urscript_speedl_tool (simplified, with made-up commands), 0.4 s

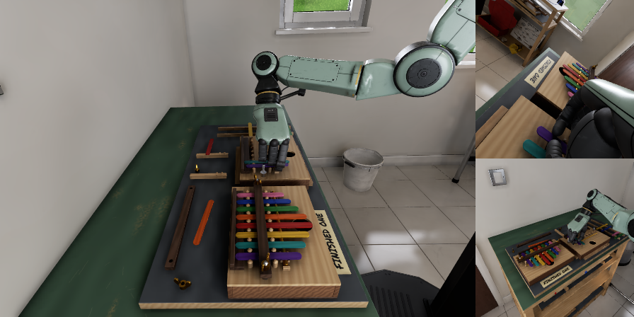R 92 366 583, 0 100 0, -1 0 -100, 1, tips 22 42 129, 24 69 131, 8 53 78, -13 51 69. Camera 434, -1 50 86, 100 3 0

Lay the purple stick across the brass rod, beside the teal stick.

speedl(in_tool([-0.014, 0.001, 0.002, 0.00, 0.00, 0.00]), a=5)
rq_move(255)
set_thumb([0.000, 0.000, 0.000])
set_index([0.000, 0.000, 0.000])
set_middle([0.000, 0.000, 0.000])
set_ring([0.000, 0.000, 0.000])
